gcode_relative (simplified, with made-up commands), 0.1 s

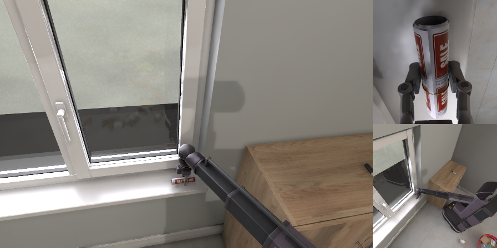R 623 557 29, 0 0 -100, -95 -31 0, 30. Camera -124 511 960, 79 6 -61, 12 -99 5

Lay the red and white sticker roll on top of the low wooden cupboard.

G91 G1 X0.0 Y0.0 Z10.9 A0.0 B0.0 C0.0 S26.1
